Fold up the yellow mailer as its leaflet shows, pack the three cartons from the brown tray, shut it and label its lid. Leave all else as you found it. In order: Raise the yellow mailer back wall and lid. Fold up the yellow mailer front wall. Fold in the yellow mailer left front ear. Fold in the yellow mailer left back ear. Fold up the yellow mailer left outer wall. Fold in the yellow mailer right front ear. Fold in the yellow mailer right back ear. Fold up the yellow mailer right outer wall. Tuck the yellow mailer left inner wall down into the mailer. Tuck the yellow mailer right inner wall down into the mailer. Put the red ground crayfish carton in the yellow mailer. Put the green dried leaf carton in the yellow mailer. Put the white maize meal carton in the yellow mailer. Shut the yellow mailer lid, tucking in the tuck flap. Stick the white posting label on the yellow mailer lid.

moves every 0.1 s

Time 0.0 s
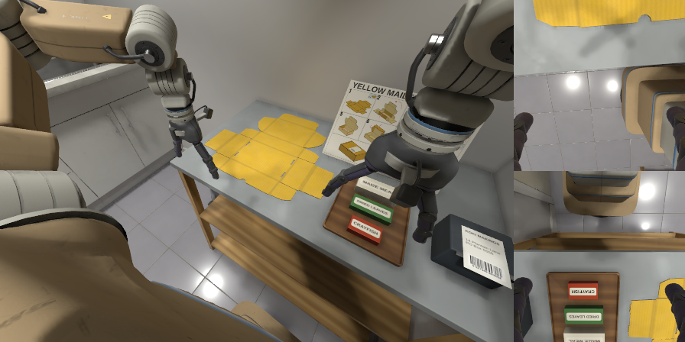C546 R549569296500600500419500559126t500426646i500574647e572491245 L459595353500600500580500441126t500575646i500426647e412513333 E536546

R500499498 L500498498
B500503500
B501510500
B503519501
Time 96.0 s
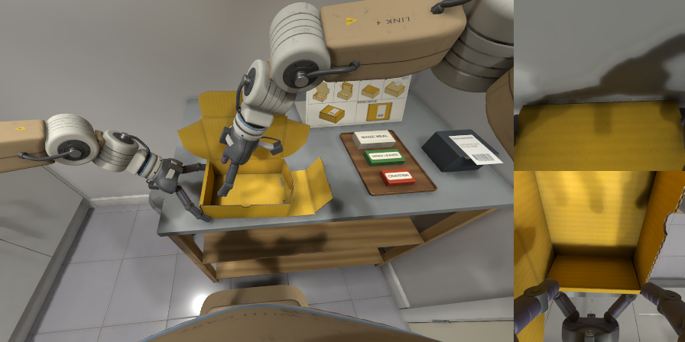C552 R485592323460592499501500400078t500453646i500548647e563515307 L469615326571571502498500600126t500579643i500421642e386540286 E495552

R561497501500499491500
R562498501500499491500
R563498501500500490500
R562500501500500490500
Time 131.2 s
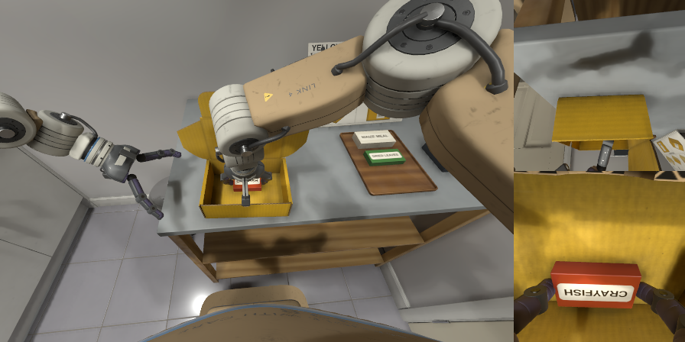C552 R494614333499594534400500498074t500451646i500542647e541520302 L448603325571571501499500600126t500593633i500407634e376531275 E495552

R501499499
Rt500508500i500488499
Rt500503500i500496500
Rt500499500i500501500
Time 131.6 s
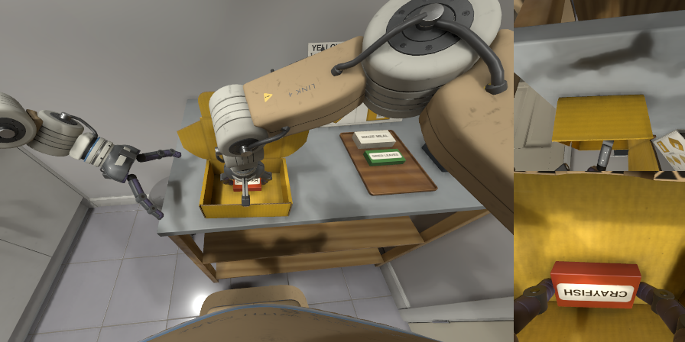C552 R494614333499594534400500498076t500450646i500542647e541520303 L448603325571571501499500600126t500593633i500407634e375531275 E495552

Rt500497500i500503500
Rt500495500i500505500
Rt500484500i500520500
Rt500479500i500529499
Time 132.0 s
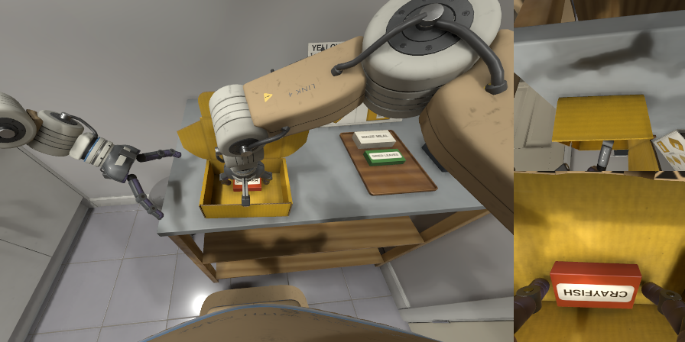C552 R494614333499594534400500498101t500438646i500556648e541520302 L448603325571571501499500600126t500593633i500407634e376531275 E495552

Rt500485500i500524499
hold
Rt500496500
hold
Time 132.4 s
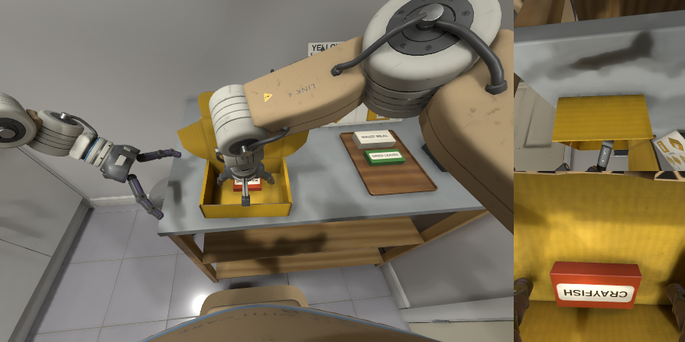C552 R494614333499594534400500498126t500425646i500574646e541520302 L448603325571571501499500600126t500593633i500407634e376531275 E495552

Rt500499500
R501498499
R501495499
R501490499
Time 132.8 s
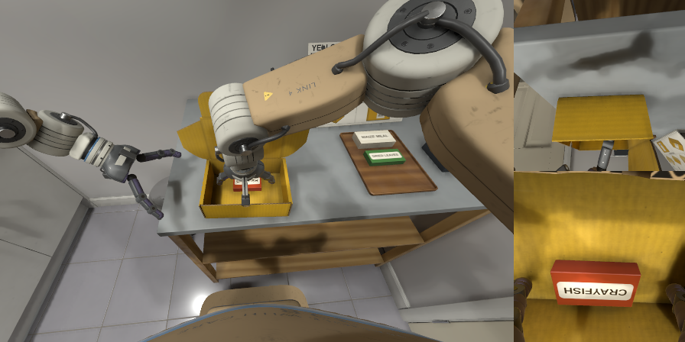C552 R494613333499594534400500498126t500425646i500574646e541520302 L448603325571571501499500600126t500593633i500407634e376531275 E495552

R502479498
R502467496
R507455492
R515450489e517465493
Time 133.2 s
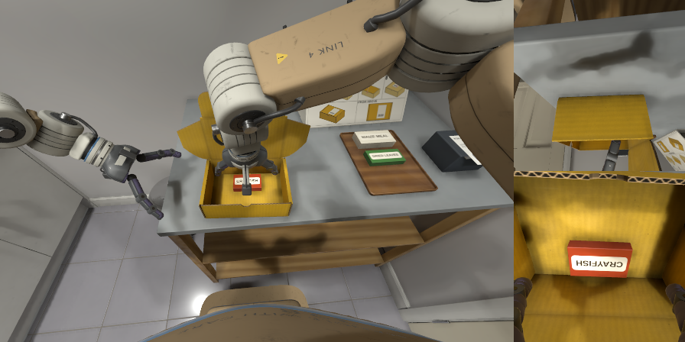C552 R496598331499594534400499498126t500425646i500574646e544511301 L448603325571571501499500600126t500593633i500407634e376531275 E495552

R535463492e533466497
R556481497e549477504
R569493500e562488507
R572498501e565495504
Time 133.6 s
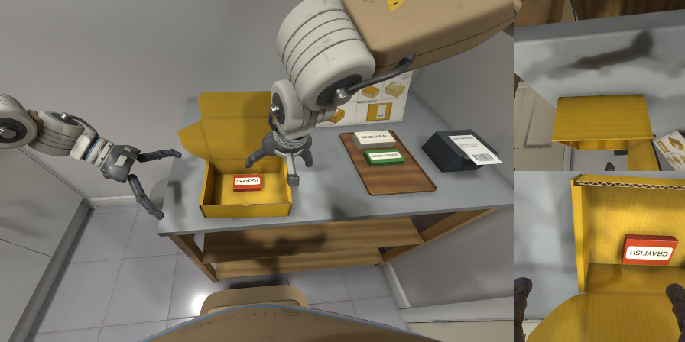C552 R519590330498594535400499498126t500425646i500574646e564500302 L448603325571571501499500600126t500593633i500407634e375531275 E495552

R574500501e566499498
R574499501
R573500503
R572501507500500499500
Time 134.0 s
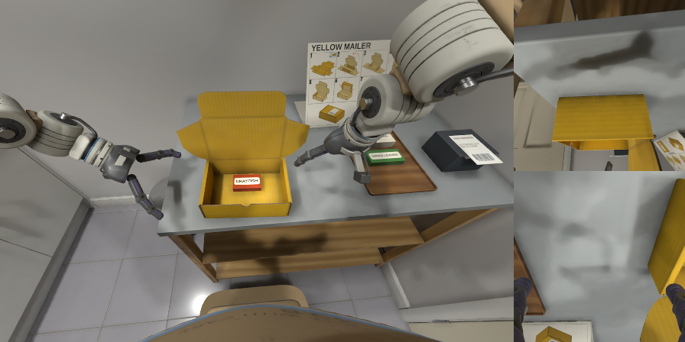C552 R546590330498594534400499497126t500425646i500574646e594501298 L447603325571571501499500600126t500593633i500407634e375532275 E495552

R570505516500499499500
R566509525500498499500
R564511532500498499500
R562510534500498499500
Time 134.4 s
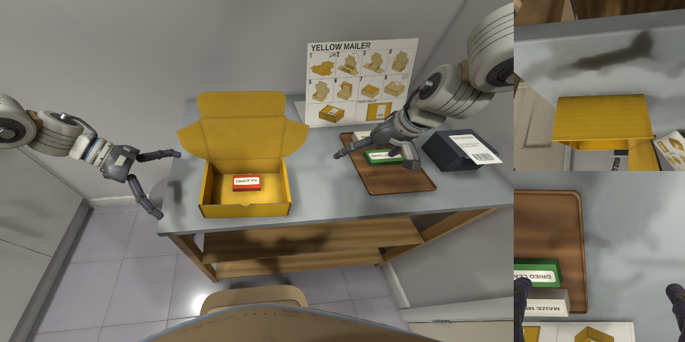C552 R577595342497594533400499494126t500425646i500574646e617511288 L447603325571571501499500600126t500593633i500407634e375532275 E495552

R563510535501497499500
R560510533501497499500
R551508528501498499500
R535505521
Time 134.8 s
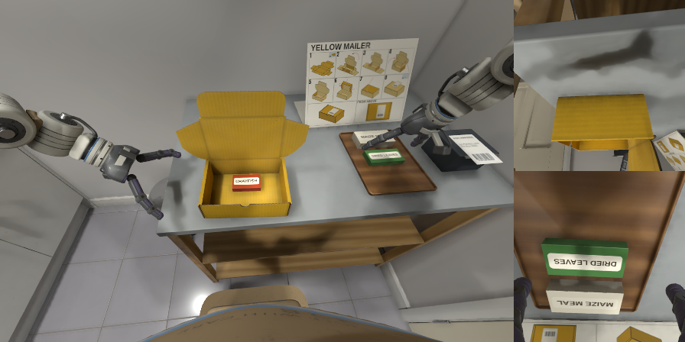C552 R600599355496594533400499491126t500425646i500574646e625518283 L447603325570571501499500600126t500593633i500407634e375532275 E495552

R517501511
R505499503
hold
hold
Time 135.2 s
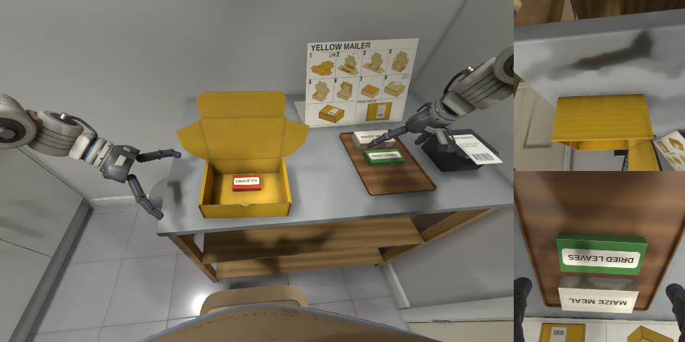C552 R603600356497594534400500491126t500425646i500574646e625519284 L447603325570571501499500600126t500593633i500407634e375532275 E495552

hold
hold
R499505499
R499512498
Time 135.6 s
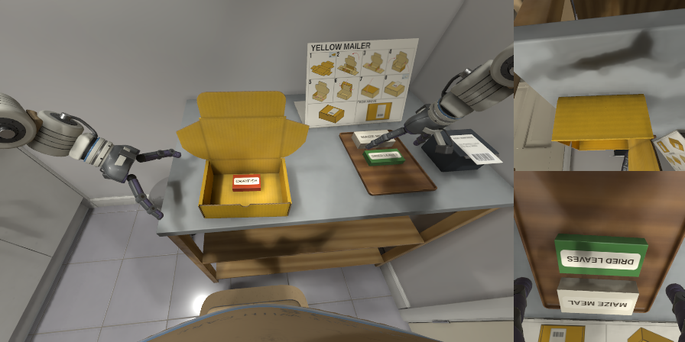C552 R603602356497594534400500491126t500425646i500574646e625520284 L447603325570571501499500600126t500593633i500407634e375532275 E495552

R499521498500501500500
R499526498
R499524499
R499517499e500514503
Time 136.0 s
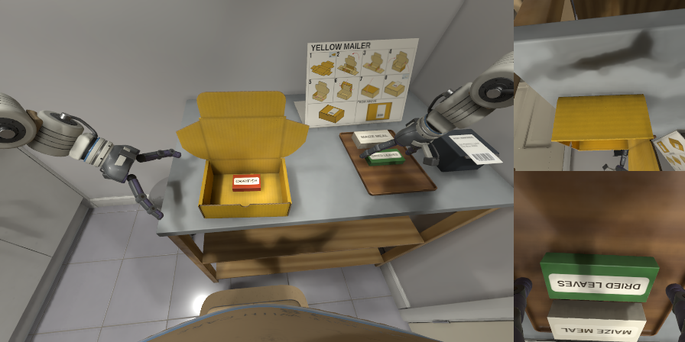C552 R603612356497594534400500492126t500425646i500574646e625524286 L447603325570571501499500600126t500593633i500407634e375531275 E495552

R499508498e500511502
Re500505501
hold
R500498499
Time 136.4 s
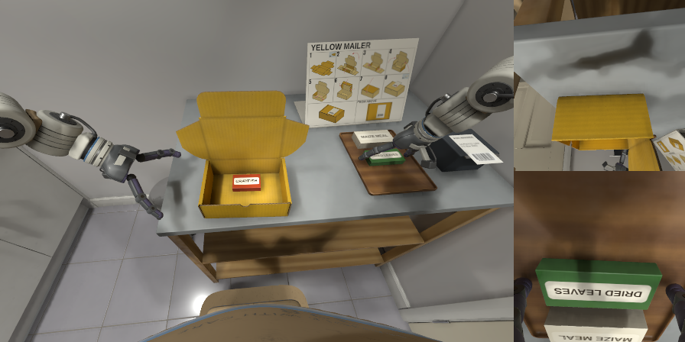C552 R603613356497594534400500492126t500425646i500574646e625527286 L447603325570571501499500600126t500593633i500407634e375531275 E495552

Rt500506500i500493501
Rt500512500i500487501
Rt500511500i500488500
Rt500509499i500490499
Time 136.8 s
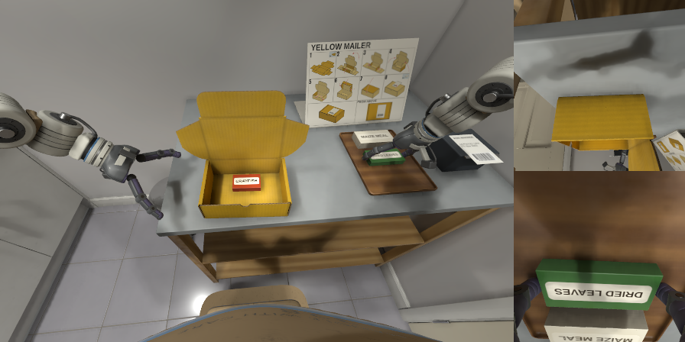C552 R603613356497594534400500492108t500437647i500562647e625527285 L447603325570571501499500600126t500593633i500407634e375531275 E495552

Rt500506499i500491499
Rt500497501i500498501
Rt500500502i500493502
Rt500506503i500488503
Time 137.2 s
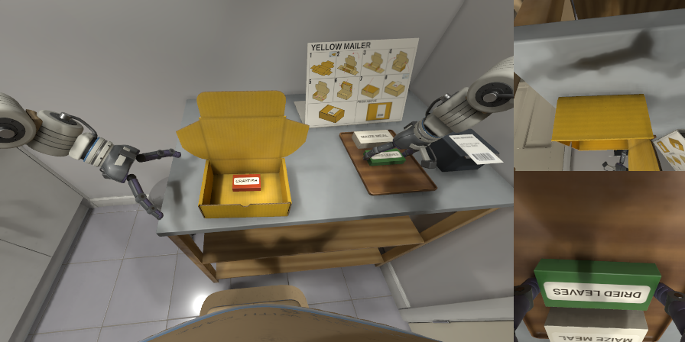C552 R603613356497594534400500492107t500435647i500559647e625527286 L447603325570571501499500600126t500593633i500407634e375531275 E495552

Ri500489502
Rt500511501i500487501
R500498499
R500493499
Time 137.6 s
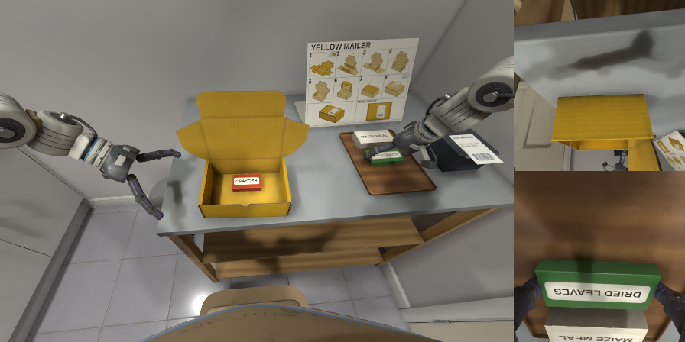C552 R603613356497594534400500492104t500438647i500559647e625527285 L447603325570571501499500600126t500593633i500407634e375531275 E495552

R499486499i500486501
R499478499
R500474499
R500476499
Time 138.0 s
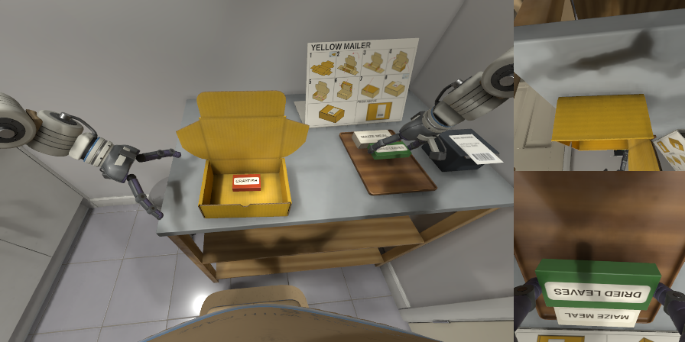C552 R603604356497594534400500492104t500438647i500559647e626524284 L447603325570571501499500600126t500593633i500407634e375531275 E495552

R499480499
R499487499
hold
hold
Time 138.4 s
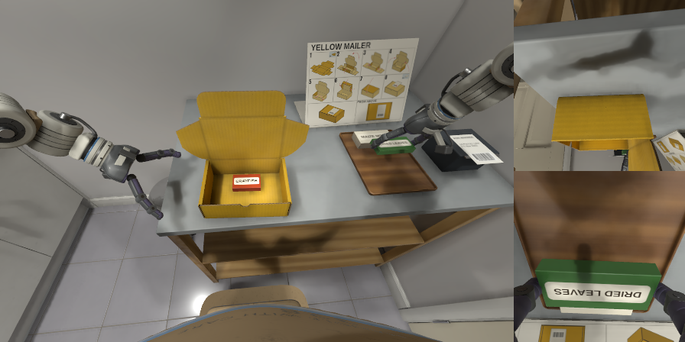C552 R603600356497594534400500492104t500438647i500559647e626522284 L447603325570571501499500600126t500593633i500407634e375531275 E495552

hold
hold
R488496489500501500500
R475492478
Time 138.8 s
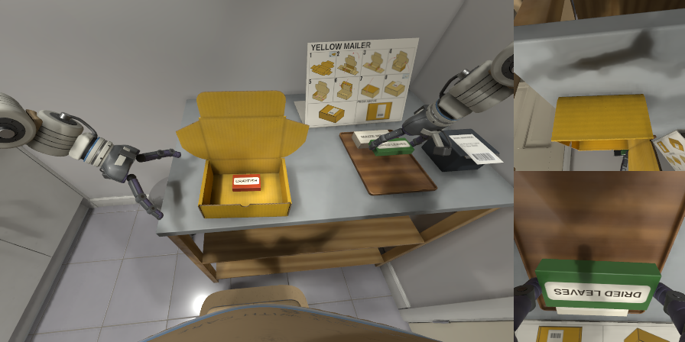C552 R599600353497594534400500492104t500438647i500558647e626522283 L447603325570571501499500600126t500593633i500407634e375531275 E495552

R461488465500502500500
R450485457500502500500e495487502
R444483453500502500500e487482509
R445484453e477475515
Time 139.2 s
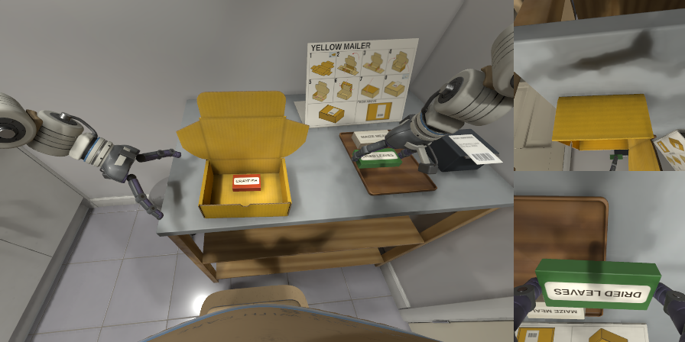C552 R579594336499594535400500495104t500438647i500558647e624517284 L447603325570571501499500600126t500593633i500407634e375532275 E495552

R443484452499502501500e466468519
R443486455499502501500e456470523
R439490466
R434493479
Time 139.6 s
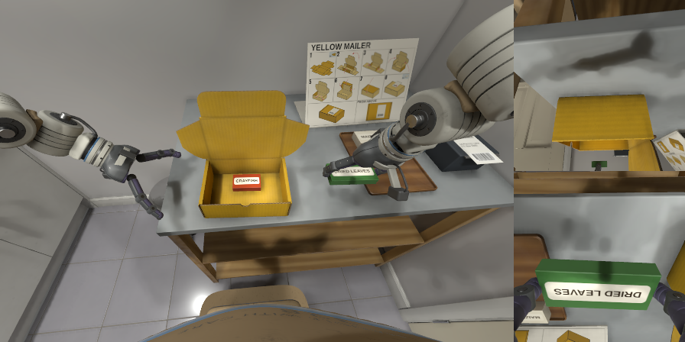C552 R554589321499594535400500497104t500438647i500558647e606504294 L447603325570571501499500600126t500593633i500407634e375531275 E495552

R429496488
R428498493
R426499495499500501500e423496509
R428500496
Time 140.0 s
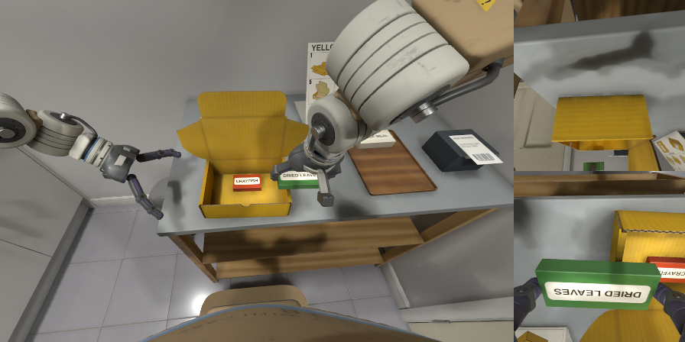C552 R523589319500594534400501498104t500438647i500558647e574500301 L447603325571571501499500600126t500593633i500407634e375532275 E495552

R428503497500500501500
R433509497
R448525498
R464540499
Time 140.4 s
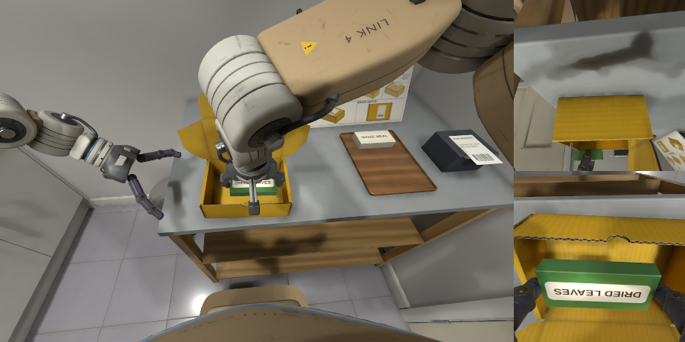C552 R498597318500594533400501498104t500438647i500558647e547506300 L448604325571571501499500600126t500593633i500407634e376532275 E495552

R483542500
R496537500e490534507
R502525500e499527508
R502516499e499520505
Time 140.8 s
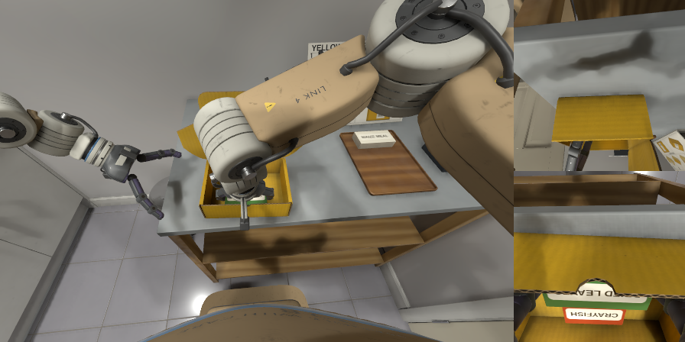C552 R495611318499594534400500498104t500438647i500558647e540519302 L448603325571571501499500600126t500593633i500407634e376532275 E495552

R502509499
R502505499
hold
R501500499
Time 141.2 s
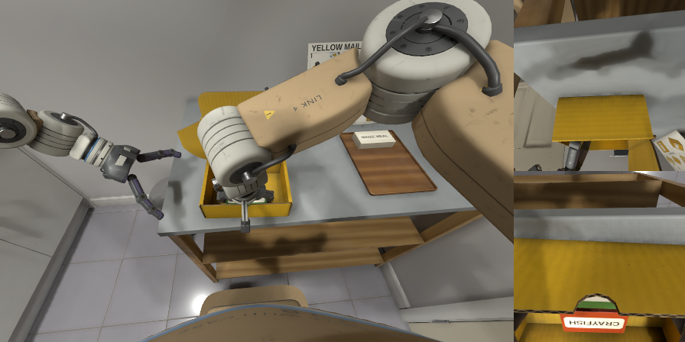C552 R495614318499594534400500498104t500438647i500558647e540522303 L448603325571571501499500600126t500593633i500407634e376532275 E495552

hold
hold
hold
hold
